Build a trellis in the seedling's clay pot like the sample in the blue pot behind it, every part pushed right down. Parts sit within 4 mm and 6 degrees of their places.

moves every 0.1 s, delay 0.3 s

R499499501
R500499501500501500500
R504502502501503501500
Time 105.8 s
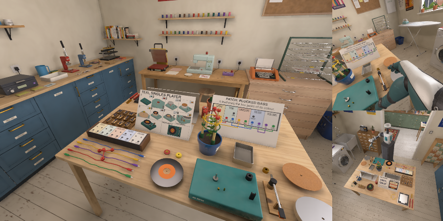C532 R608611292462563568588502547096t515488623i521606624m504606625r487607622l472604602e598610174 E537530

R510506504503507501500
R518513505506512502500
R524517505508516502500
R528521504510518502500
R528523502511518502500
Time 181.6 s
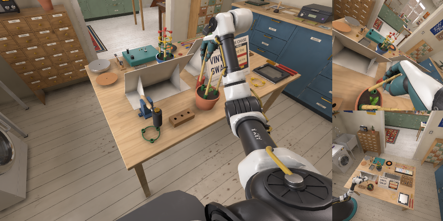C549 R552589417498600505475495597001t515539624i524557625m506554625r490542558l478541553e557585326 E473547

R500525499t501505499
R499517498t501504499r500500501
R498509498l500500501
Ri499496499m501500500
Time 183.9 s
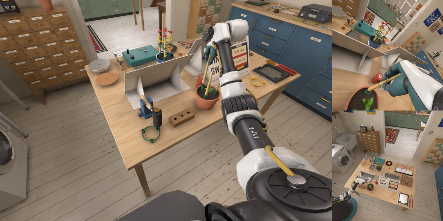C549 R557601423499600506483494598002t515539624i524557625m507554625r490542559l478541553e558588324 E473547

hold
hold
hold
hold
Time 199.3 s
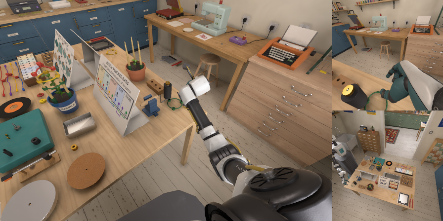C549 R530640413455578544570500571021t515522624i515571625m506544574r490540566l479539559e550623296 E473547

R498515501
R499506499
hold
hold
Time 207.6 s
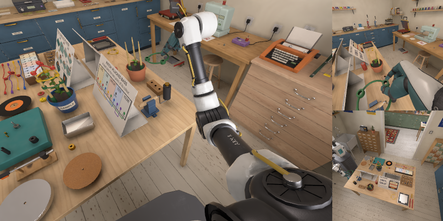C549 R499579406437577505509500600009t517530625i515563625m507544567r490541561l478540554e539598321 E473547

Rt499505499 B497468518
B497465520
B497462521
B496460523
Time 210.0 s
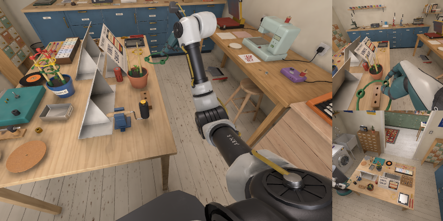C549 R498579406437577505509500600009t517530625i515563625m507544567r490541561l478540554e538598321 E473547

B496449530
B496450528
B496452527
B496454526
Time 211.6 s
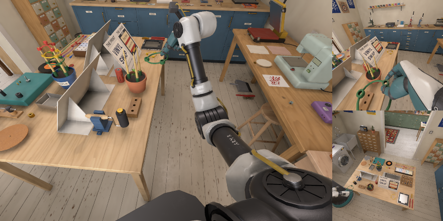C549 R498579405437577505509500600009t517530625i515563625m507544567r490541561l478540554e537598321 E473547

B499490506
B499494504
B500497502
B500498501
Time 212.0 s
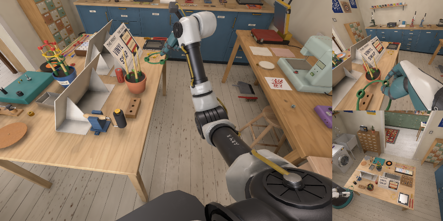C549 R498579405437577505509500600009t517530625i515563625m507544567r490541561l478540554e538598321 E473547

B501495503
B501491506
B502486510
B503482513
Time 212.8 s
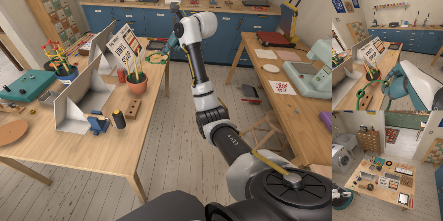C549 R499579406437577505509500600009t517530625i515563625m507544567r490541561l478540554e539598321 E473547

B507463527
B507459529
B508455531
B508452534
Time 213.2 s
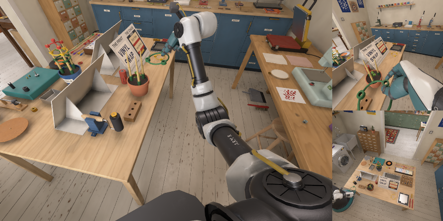C549 R498579406437577505509500600008t515530625i515563625m507544567r490541561l478540554e539598322 E473547

B509450536
Rt502504499 B510448538
B511444540
B510443541
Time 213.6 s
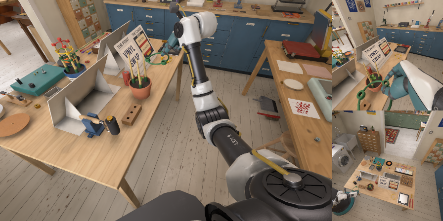C549 R498579406437577505509500600008t515530625i515563625m507544567r490541561l478540554e538598321 E473547

B511441542
B511440543
B512438544
B512437544
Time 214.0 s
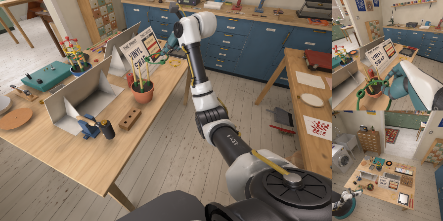C549 R498579406437577505509500600009t517530625i515563625m507544567r490541561l478540554e538598321 E473547

B512436545
B512436546
B512437546
B512436546
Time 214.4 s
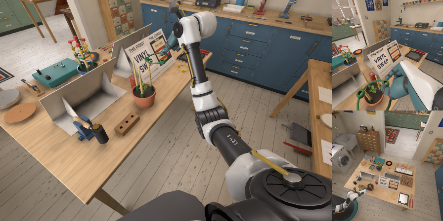C549 R498579406437578505509500600009t517530625i515563625m507544567r490541561l478540554e539598322 E473547

B512436545
B512436545
B512438544
B511440543
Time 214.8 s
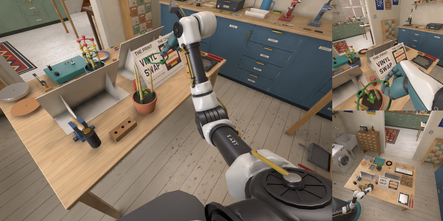C549 R498579406437578505509500600009t517530625i515563625m507544567r490541561l478540554e538598321 E473547

B511441542
B511443541
B510445540
B509448537
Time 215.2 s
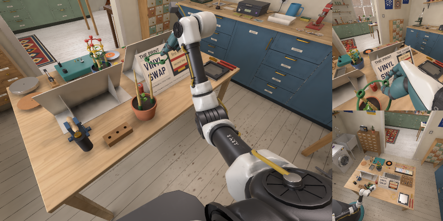C549 R498579406437577505509500600009t517530625i515563625m507544567r490541561l478540554e538598321 E473547

Rt499505499 B509450535
B509453533
B508457531
B507459529
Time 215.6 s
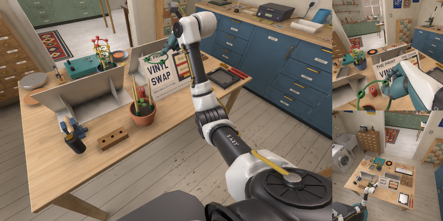C549 R498579405437577505509500600009t516530625i515563625m507544567r490541561l478540554e538598321 E473547

B506463527
B506467524
B505471521
B504475518
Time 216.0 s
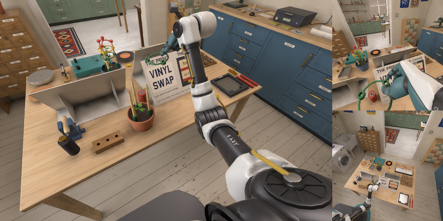C549 R498579405437577505509500600008t515530625i515563625m507544567r490541561l478540554e538598321 E473547

Rt502504499 B503479515
B503484511
B502487509
B501492506
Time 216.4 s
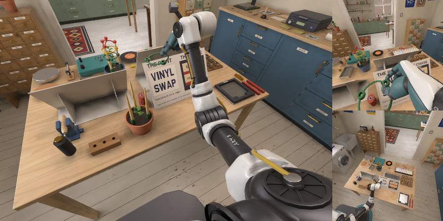C549 R498579405437577505509500600009t516530625i515563625m507544567r490541561l478540554e537598321 E473547

hold
hold
hold
hold
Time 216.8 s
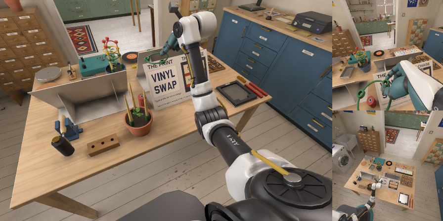C549 R498579405437577505509500600009t517530625i515563625m507544567r490541561l478540554e537598320 E473547

hold
R495498495500495501500
R487497489500490501500
R480496484500486502500
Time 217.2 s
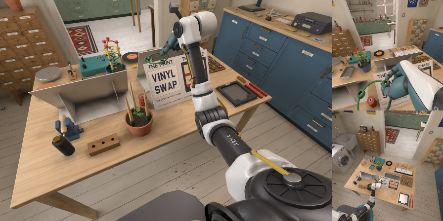C549 R498579406437577505509500600009t517530625i515563625m507544567r490541561l478540554e539598321 E473547

R477496481499483502500
R476496481499482502500
R476497481499481502500
R475497481500481503500
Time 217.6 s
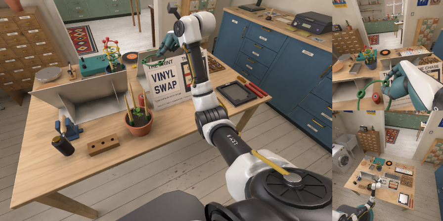C549 R491579400435576494491501600009t517530625i515563625m507544567r490541561l478540554e538598321 E473547

R475496481500481503500
R475496480499481503500
R475496480499481502500
R475497481499482502500t499505499
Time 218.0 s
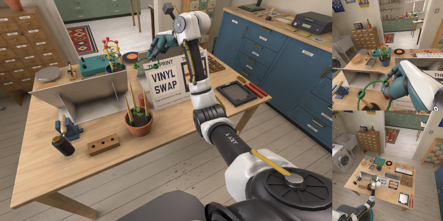C549 R482578392437574476466501594009t517530625i515563625m507544567r490541561l478540554e536597322 E473547

R475497481499482502500
R475497481499482502500
R475498480500481503500
R476507482500483503500
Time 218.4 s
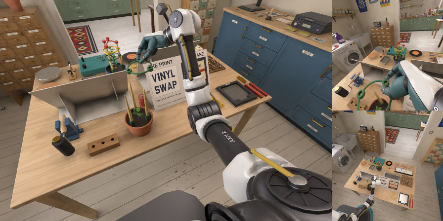C549 R472578385443572460443501582008t516530625i515563625m507544567r490541561l478540554e530594323 E473547

R479517484500485502500
R487525489499490501500
R494527494
R500525498t502504499
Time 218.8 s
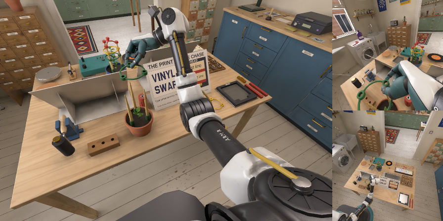C549 R463581377452570447425499566008t515530625i515563625m507544567r490541561l478540554e524592323 E473547

R500518499
R500509499
hold
hold
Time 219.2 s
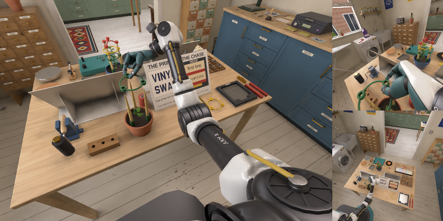C549 R462591376454569444422499563009t516530625i515563625m507544567r490541561l478540554e524597321 E473547

hold
hold
R500498498
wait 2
R500500499
R501502499499501501500
R502503499498501502500
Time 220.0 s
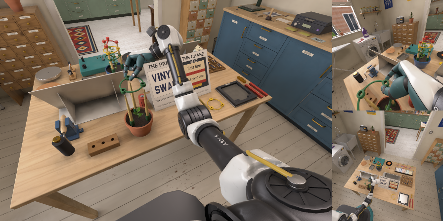C549 R462592376454569444423499563009t517530625i515563625m507544567r490541561l478540554e524597320 E473547

R502502498498501502500
R501501498
R500502498
R499502499
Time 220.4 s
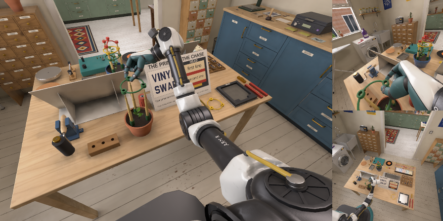C549 R463593376452567444423499564009t517530625i515563625m507544567r490541561l478540554e526598320 E473547

R499503499
R499507498
R500512498
R500515498
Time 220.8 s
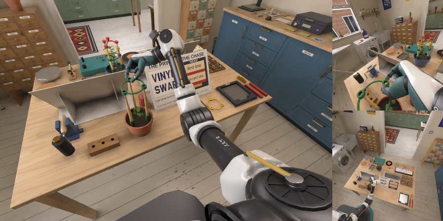C549 R463595376452567443423499564009t517530625i515563625m507544567r490541561l478540554e526599320 E473547

R500515499
R499516498
R499516498
R499515499
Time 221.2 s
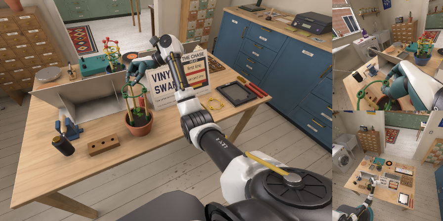C549 R463601376452567443423499564009t517530625i515563625m507544567r490541561l478540554e527602318 E473547

R500515499t499504499
R500509498
hold
hold
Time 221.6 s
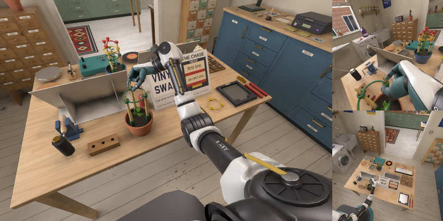C549 R463608376452567443423499564009t516530625i515563625m507544567r490541561l478540554e527604316 E473547

hold
hold
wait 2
Rt501505499
hold
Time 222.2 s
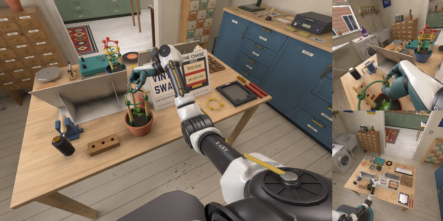C549 R463609376452567443423499564009t515530624i515563625m507544567r490541561l478540554e527604316 E473547

hold
R499499499499501499500
hold
R498499499498501498500
R499499499498501498500
hold
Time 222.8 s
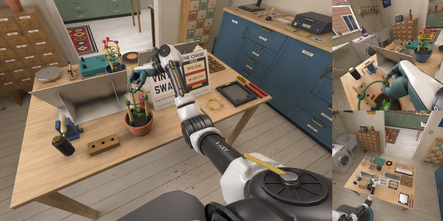C549 R463609376452567443424500565008t516530624i515563625m507544567r490541561l478540554e527604316 E473547

hold
hold
hold
hold
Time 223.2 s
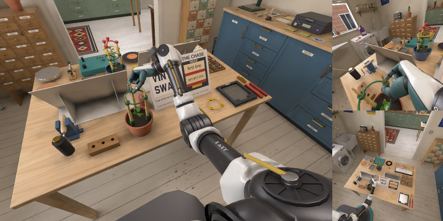C549 R463609376452566442425503566008t516530624i515563625m507544567r490541561l478540554e526604316 E473547

hold
R499499498
R499499497501501500500
R500499497
R500500498
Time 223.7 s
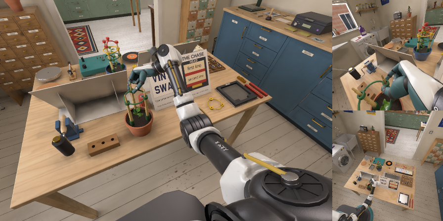C549 R463609376452566442425503566008t516530624i515563625m507544567r490541561l478540554e526604316 E473547

R500501498
R499503498
R499504498
R499504499
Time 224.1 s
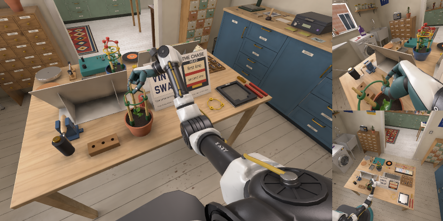C549 R463610376452567443425502566008t516530624i515563625m507544567r490541561l478540554e527605316 E473547

R500502499
hold
R500499498
hold
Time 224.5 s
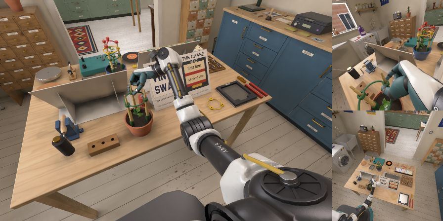C549 R463612376452567443425502566008t516530624i515563625m507544567r490541561l478540554e527606315 E473547

hold
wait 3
R499505499
R499512499500500501500
R499518499
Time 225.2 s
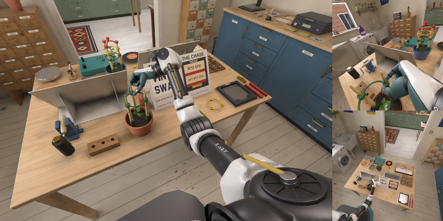C549 R463612376452567443425502566008t516530624i515563625m507544567r490541561l478540554e527606315 E473547

R500516499
R500513498
R500510498
hold
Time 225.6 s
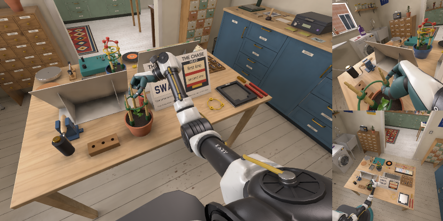C549 R463618376451566443425501566008t516530624i515563625m507544567r490541561l478540554e527607314 E473547

hold
hold
hold
hold
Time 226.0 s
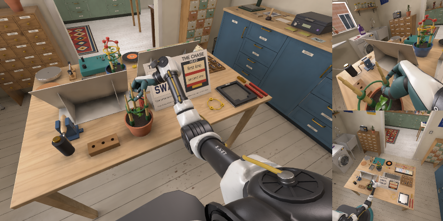C549 R463621376451566443425501566008t516530624i515563625m507544567r490541561l478540554e527608313 E473547

hold
Rt501502500i500498500
Rt501500500i500499500
Rt500498500i500502500
Rt500496500i500504500
Rt500491500i500510500m500500502r500500501l500500501
Ri500508500m500499503r500500502l501499502
Rt499495500m500500505l501499504
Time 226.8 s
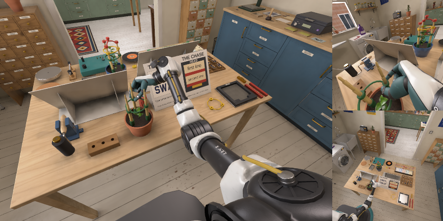C549 R463621376451566443425501566012t516528625i515566626m507544568r490541561l478540554e527608313 E473547

Rr500500502l501499503
Rm500500503r500500502l500500502
Rr500500502l500500502
R499493498r500500502
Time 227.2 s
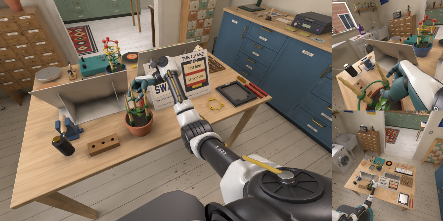C549 R463621376451566443425501566023t515520625i515573626m507543572r490541563l479539558e527608313 E473547

R499486498
R499477499r500499501
R500471499
R500468498
R500466498
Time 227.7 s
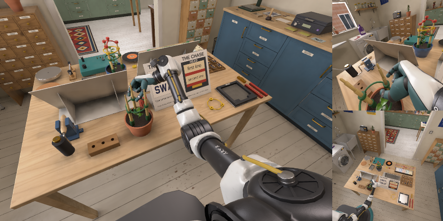C549 R462618376451566443425501566024t515520625i515574626m507543574r490541566l479539560e527607314 E473547

R500467498
R500466499
R499467499
R499467499
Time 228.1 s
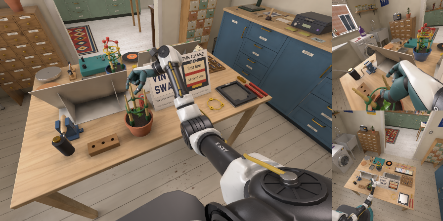C549 R463606376451566443425501566024t515520625i515574626m507543574r490540566l479539560e527603317 E473547

R505469499500503500500
R516473501500508499500
R529484503500513499500
R538499506500517498500
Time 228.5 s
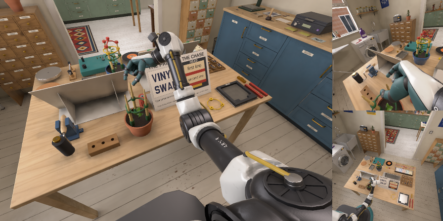C549 R463593376451566443425501566024t515520625i515574626m507543574r490540566l479539560e526599320 E473547

R541511506500519498500
R541515506500519498500
R540516506500519499500
R541516506500519499500
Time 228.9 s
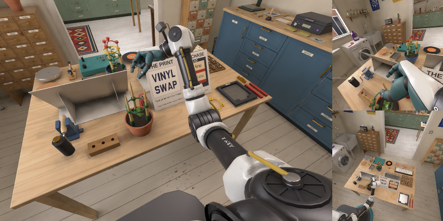C549 R475590379442567454440503580024t515520625i515574626m507543574r490540566l479539560e540604318 E473547

R540515506500519498500
R541515506500519498500
R541515506500520498500
R540515506500520498500
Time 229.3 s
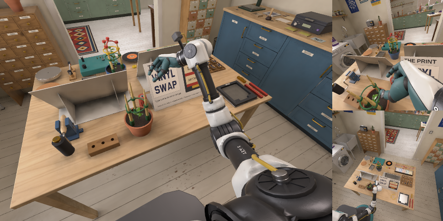C549 R490597383433569470463504593024t515520625i515574626m507543574r490540566l479539560e559609310 E473547

R540515506500519498500
R539515506500519499500
R540515506500519499500
R540515506500519498500
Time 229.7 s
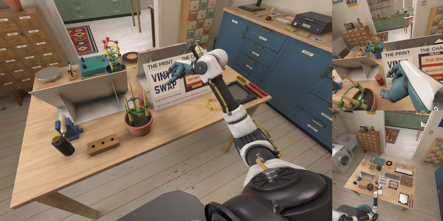C549 R507603386430570489490505599024t515520625i515574626m507543574r490540566l479539560e577607302 E473547

R539515506500519498500
R539515506500520498500
R538514506500520498500
R538514507500519498500
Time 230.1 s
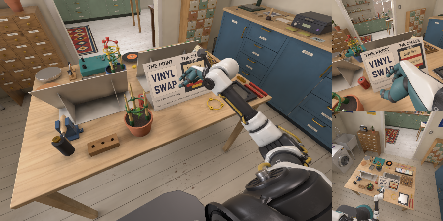C549 R523610390431572508516505599024t515520625i515574626m507543574r490540566l479539560e592601293 E473547

R539515507500519498500
R539516507500520498500
R539516507500520498500
R538515507499520499500
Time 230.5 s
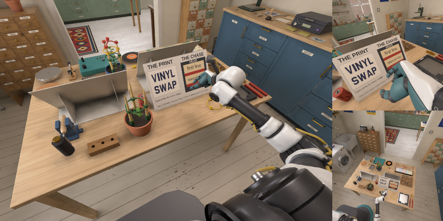C549 R539617394437573526542504591024t515520625i515574626m507543574r490540566l479539560e600595288 E473547

R539515508500520498500
R538516507500520498500
R538516507500519498500
R538515507500520498500
